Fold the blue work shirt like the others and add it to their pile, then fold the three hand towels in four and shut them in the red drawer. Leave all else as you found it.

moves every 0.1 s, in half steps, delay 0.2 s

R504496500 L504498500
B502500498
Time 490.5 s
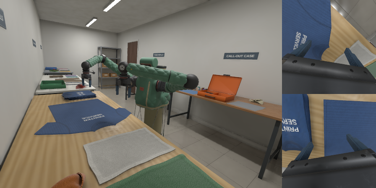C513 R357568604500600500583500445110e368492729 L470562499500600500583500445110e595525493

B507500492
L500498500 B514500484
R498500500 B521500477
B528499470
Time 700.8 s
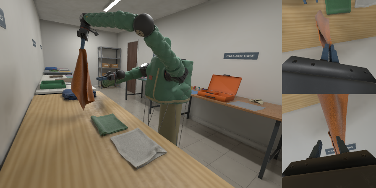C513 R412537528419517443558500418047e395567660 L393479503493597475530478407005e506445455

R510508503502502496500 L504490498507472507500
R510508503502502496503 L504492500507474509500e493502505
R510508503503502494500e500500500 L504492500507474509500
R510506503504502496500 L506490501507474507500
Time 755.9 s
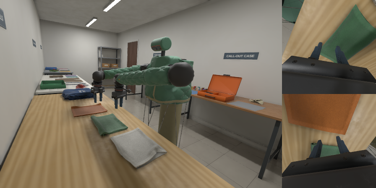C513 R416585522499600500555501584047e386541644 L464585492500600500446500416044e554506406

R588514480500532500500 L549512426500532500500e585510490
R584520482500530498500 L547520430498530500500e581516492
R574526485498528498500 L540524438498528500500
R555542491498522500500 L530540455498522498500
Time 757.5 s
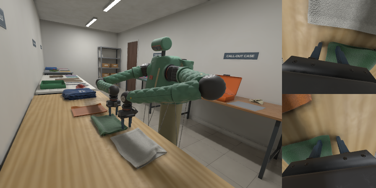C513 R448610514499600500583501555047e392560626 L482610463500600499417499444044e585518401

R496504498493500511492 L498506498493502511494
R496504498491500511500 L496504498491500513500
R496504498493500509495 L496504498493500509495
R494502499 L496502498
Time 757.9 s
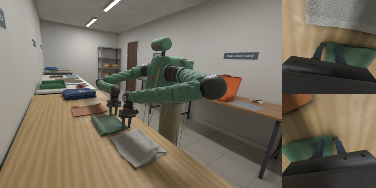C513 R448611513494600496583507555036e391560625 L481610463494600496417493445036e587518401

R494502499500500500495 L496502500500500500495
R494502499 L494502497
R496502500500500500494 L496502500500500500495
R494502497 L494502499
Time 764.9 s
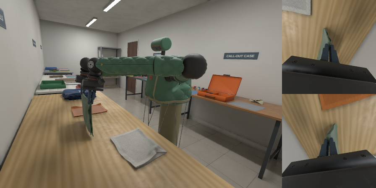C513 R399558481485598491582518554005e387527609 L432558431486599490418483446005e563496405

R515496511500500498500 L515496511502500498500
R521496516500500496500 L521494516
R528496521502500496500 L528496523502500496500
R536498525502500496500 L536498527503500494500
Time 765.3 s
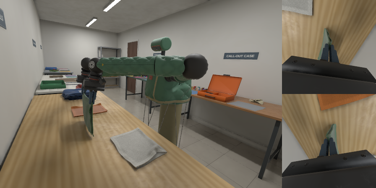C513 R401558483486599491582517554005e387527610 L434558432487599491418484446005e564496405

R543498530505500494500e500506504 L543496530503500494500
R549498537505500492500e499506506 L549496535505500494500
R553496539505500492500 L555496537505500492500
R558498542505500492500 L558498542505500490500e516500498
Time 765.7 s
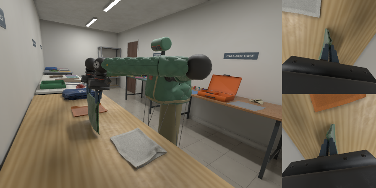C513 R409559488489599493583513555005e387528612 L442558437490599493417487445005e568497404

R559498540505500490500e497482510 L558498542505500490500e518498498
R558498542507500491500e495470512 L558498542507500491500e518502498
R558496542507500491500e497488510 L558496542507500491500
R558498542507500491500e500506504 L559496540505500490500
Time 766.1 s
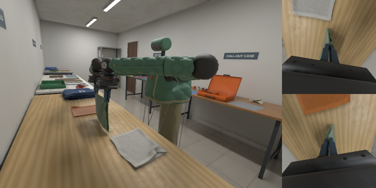C513 R421559496495600497583506555005e386527615 L454558445495600496417494445005e574496404

R557496540505500492500 L557496540505500492500
R558498542505500492500 L556498542507500493500
R558498542505500490500e499502506 L558496542507500491500
R558498542507500491500e497474508 L560496542505500490500
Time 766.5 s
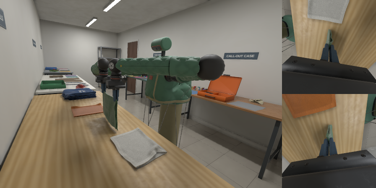C513 R433559504500600500584500555005e386525618 L466558453501600500417501445005e581496403

R557498540507500491500e497474506 L558496542505500490500
R559496540505500490500e500494502 L557498540505500490500
R557498540505500490500 L555498539505500492500
R551496537505500492500 L551496537505500492500e514500499
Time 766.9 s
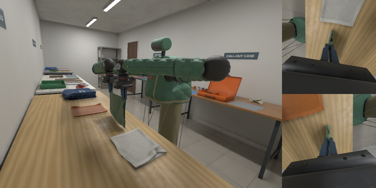C513 R444559511506600504583493555005e385521620 L477558461506600504417507445005e587497403

R545496532505500494500 L545496532505500492500
R538496528505500494500 L538496528505500494500
R532500523 L532498525505500494500
R522498518502500496500 L524498518
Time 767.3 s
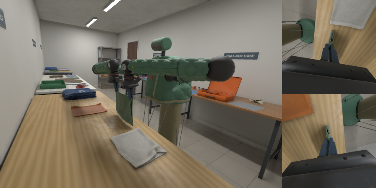C513 R456559519511599508583486554005e385521621 L489558468512599507417514446005e592497403

R517498514502500496500 L517498514
R511498509 L509496509500500498500
R506498505500500498500
hold
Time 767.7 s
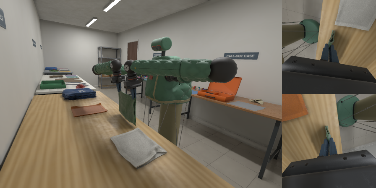C513 R460559522514599510582483554005e385522621 L493558471514599509418516446005e594498403

L502498502
hold
R502496504
hold
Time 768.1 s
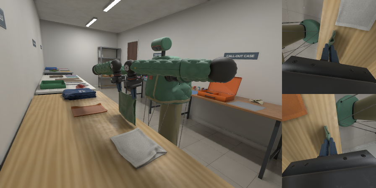C513 R460559522514599510582483554005e385523621 L494558472514599509418517446005e594498403

hold
hold
hold
hold
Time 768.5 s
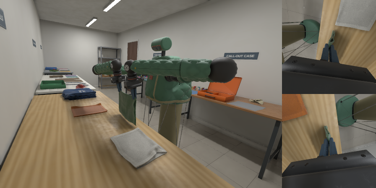C513 R460559522514599509582483554005e385523621 L494558471514599509418517446005e594498403

hold
hold
R498502500 L496502502502500498500
R492510497502500498500 L490510497
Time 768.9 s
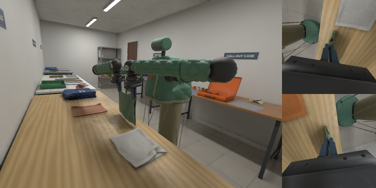C513 R460559522514599509582483554005e385523621 L494558471514599509418517446005e594498403

R481522490502500496500 L483522490502500496500
R473530485503500494500 L473528485503500494500
R466528481503500494500 L466528481505500494500e462506498
R460522476505500492500 L460522476505500492500
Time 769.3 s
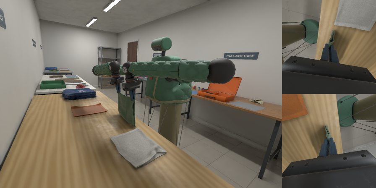C513 R458562520516598511582481554005e385525621 L491562470516598511418520446005e592500403

R458514474505500492500 L458514474505500492500
R458512474505500492500 L458512474505500492500
R458516474505500492500 L458516474505500492500
R460522476505500492500 L460522476505500492500
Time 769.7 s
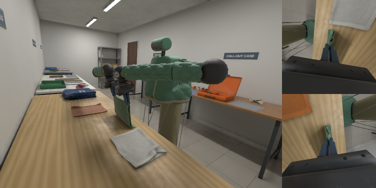C513 R449567515521597514581474553005e386529621 L482567464522597514419526447005e585501402

R464530478505500492500 L462530478505500492500e445514503
R466534479505500492500 L466534479505500492500e449512503
R468538479505500490500 L468536481505500492500
R468538481505500490500 L468536481505500492500
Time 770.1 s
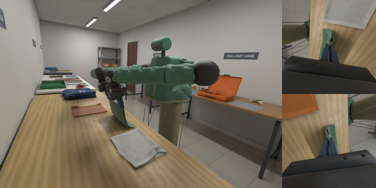C513 R441573509527595518579468552005e386533619 L474573458528594518421533448005e576503403

R468536481505500492500e506518480 L468536481505500492500
R466536481505500494500e506516478 L468538481505500492500
R468536481505500494500 L468536481503500492500
R468538481505500494500 L468538479503500494500
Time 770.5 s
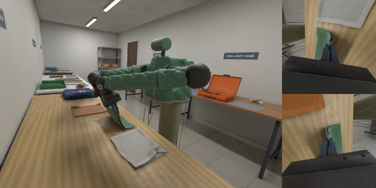C513 R433582504533592522577460551005e387537616 L467582454533592522423540450005e568506403

R466538479502500496500 L466538479
R466538479 L466538479e451520509
R464538478 L464536478500500500500
R464536478 L464536478
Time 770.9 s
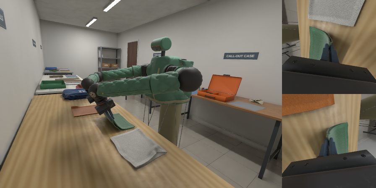C513 R426590499536590524575456549005e389541612 L459590449536590524425543451005e560511404

R466536479 L466538479
R464536478 L466536479
R464536478 L464534478
R468532481 L466532481e448522515
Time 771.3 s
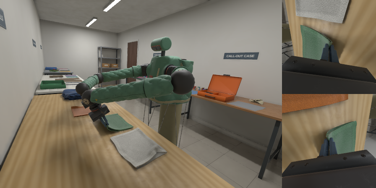C513 R418599494536590524575456550005e390544608 L452599444537590524425544451005e553514406

R475524486 L475522486
R483512492 L485510493
Re506500480 L494502497
R500498502 L500498500
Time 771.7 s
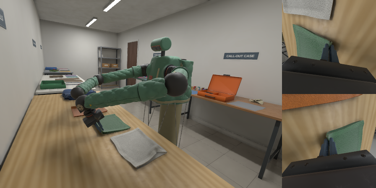C513 R412605490536590524575456550005e392547604 L446605440537590524425544451005e546517408

hold
hold
hold
hold
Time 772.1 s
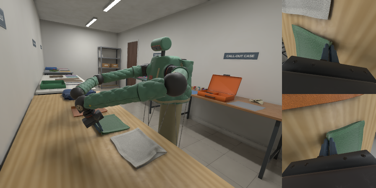C513 R411606490536590524575457550005e392546603 L445606439536590524425543451005e545518408

R500498500
hold
R500498500
hold
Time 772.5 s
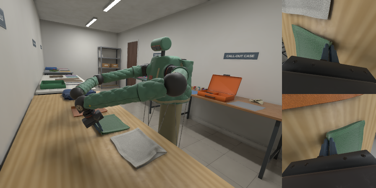C513 R411606490536590524575457550005e392546603 L445606439536590524425543451005e545518408

hold
hold
R502496502500500500523 L500496502500500500523
hold
hold
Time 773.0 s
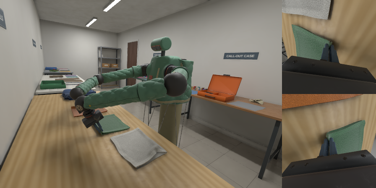C513 R411606489536590524575457550005e392546603 L445606439536590524425543451005e545518408

hold
hold
hold
R498492502 L498492502
R492484499498500504500 L494484497496500504500
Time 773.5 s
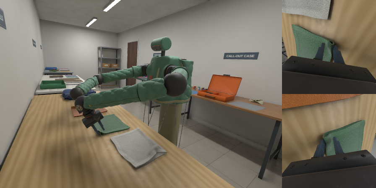C513 R411606489536590524575457550028e392546603 L445606439536590524425544451028e545518408

R486468497493500509500 L489468491493500509500
R482452494488500517500 L485452489488500517500
R484438496484500523500 L489438489486500523500
R494434501484500525500 L498434496484500525500e529470493
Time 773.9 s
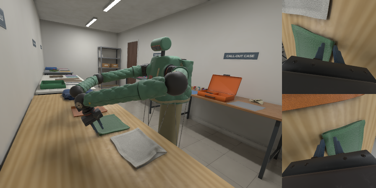C513 R410603489533592522576460550028e391545603 L443603438534592522424540450028e546516408

R499432508484500525508 L511430495484500525508e537468491
R505432511484500523500 L519430490484500523500e547472490
R503430514486500523518 L526430478486500523518e559474490
R505430515486500521500e492462517 L531430473486500521500
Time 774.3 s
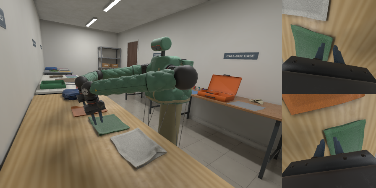C513 R408590488517598511582480554028e389536608 L443590436517598511418521446028e555509405

R503440514489500515504e495468514 L530440477489500515504
R503458512493500511500 L522456484493500511500
R501478508 L511476493
R499490506498500502500 L504490496498500502500
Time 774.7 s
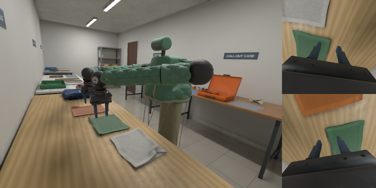C513 R408576491501600501583498555050e386527615 L449575430502600501416502445050e570502403

hold
hold
hold
hold
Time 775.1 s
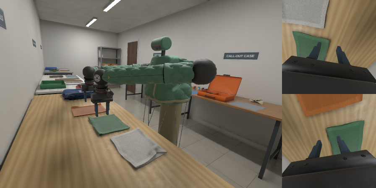C513 R408574491500600500584501555050e386526616 L450574429500600500416500445050e573501403

R502496502
R502496502
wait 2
B497501500
B488503500
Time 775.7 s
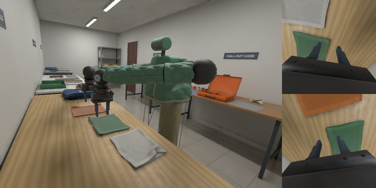C513 R409574491500600500583500555050e386526616 L450574429500600500416500445050e573501403

B476507499
B464511499
B453514499
B446516500
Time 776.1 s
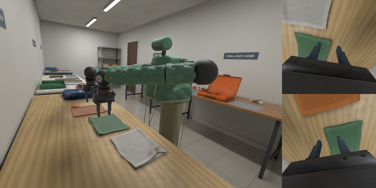C513 R411575492500600500584500555050e391525618 L452575430500600500416500445050e578501404

B440518500
B438519499
B440518499
B443517500
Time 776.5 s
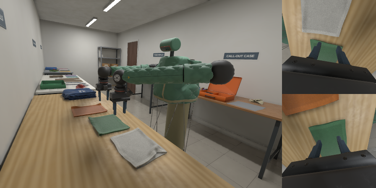C513 R436573500499600500584501555050e413525625 L477573438500600499416500445050e601501411

B451515500
B460512500
B470509500
B484505500
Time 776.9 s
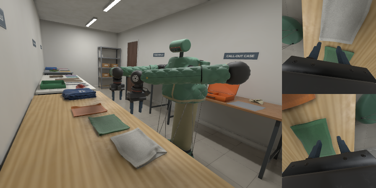C513 R459573508499600500584501555050e437526632 L500573445500600500416500445050e623501418

hold
R498500502
hold
hold
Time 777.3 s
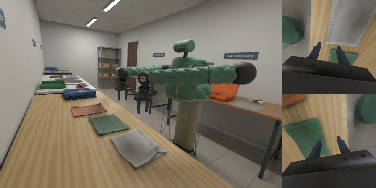C513 R467574510499600500584501555050e445526634 L508574448500600500416500445050e630501421

hold
hold
hold
hold
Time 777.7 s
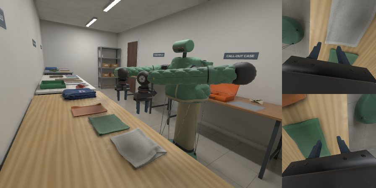C513 R467574510500600500584501555050e445526635 L508574447500600500416500445050e631501421

L506498501
L518498500498500502500
L535500495497500506500
R504494504 L549502493495500506500
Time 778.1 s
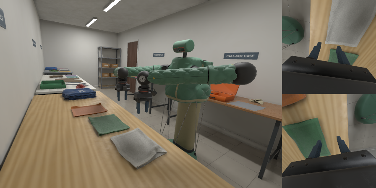C513 R467574510500600500584500555050e445526635 L508574447500600500416500445050e631501421

L565506488495500508500
L576508487495500510500
R500498502 L584510484493498509500e590516501
L586510484493498509500e588514506
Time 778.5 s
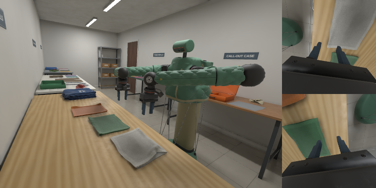C513 R467574510500600500584501555050e445525635 L516575446497600497416496446050e643503420

L588510484493500509500e598520509
L588510484493500509500e599522513
L586508484493500511500
L588514484493500511500
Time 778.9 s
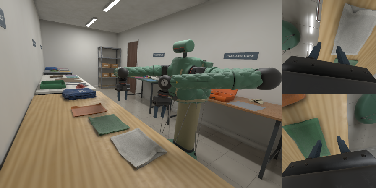C513 R467574510500600500584501555050e445526635 L534578442489599493417487445050e666507421

L584516488491500511500
L579520493491500513500
L574528501488500517500
L572536507486500521500
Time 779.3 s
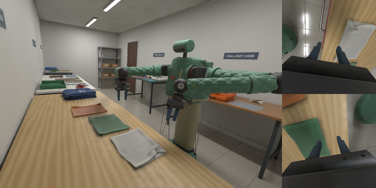C513 R467574510500600500584501555050e445526635 L554581438480597487419476447050e690512427

L567544512484500525500
L565548514483500527500
L563548516481500526500
L559548516481500526500
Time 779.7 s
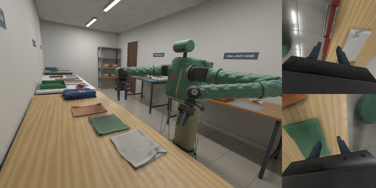C513 R467574510500600500584501555050e445526635 L568588438468592479423461449050e712518437

L549546515481500526500e560514548
L539546514481500526500
L529544513481500528500
L523542510481500528500
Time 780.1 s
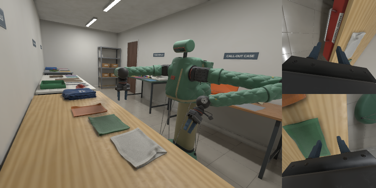C513 R467574510500600500584501555050e445526635 L581600441449579466434439456050e730520449

L517540512481500526500e500502500
L515538511481500526500e487498489
L513532511486500523500e478492480
L511524509488500519500e476496480
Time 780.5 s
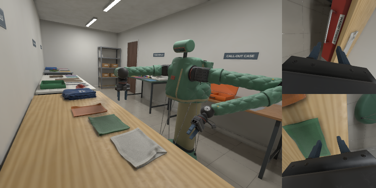C513 R467574510500600500584500555050e445526635 L586610443435562456448422466050e736522454

L507514509491502511500e476496480
L503506506493502507500e480496482
hold
hold
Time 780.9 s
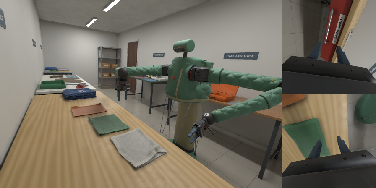C513 R467574510500600500584500555050e445526634 L589616445428550452459413472050e733521452

hold
hold
L500498502
L500500500
L496502496
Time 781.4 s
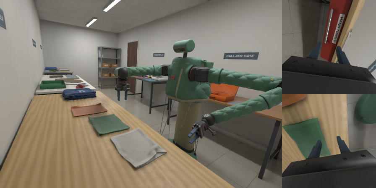C513 R467574510500600500584500555050e445526635 L589616445426547452461412474050e732520451

L493506491500500502497e470496475
L485512485e459494466
L480520478498500502500e449502461
L475524469496498504500e447510461
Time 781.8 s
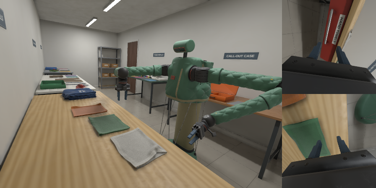C513 R467574510500600500584501555050e445526635 L588618443426547452461411474050e730520449

L471528465498498504495e443514460
L469528463498500504500
L469530463498500504497
L469530465498500504500
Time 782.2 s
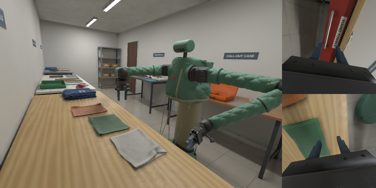C513 R467574510500600500584500555050e445526635 L582624436425544450464410475042e721521443

L467528465498500502500e442522472
L463528464498500502500e444526473
L463526468e446522473
L459522470
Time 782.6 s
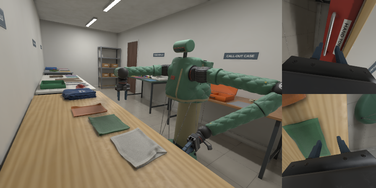C513 R467574510500600500584500555050e445526635 L575631428424542450465409477039e711524436

L460518474498500500497
L468514481
L477508486
L485504491
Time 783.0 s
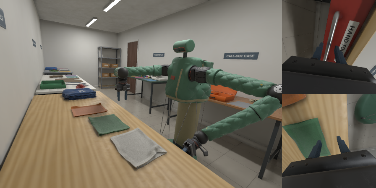C513 R467574510500600500584500555050e445526635 L566636422424541450466409478036e701528432

L494502495
hold
hold
L500496504
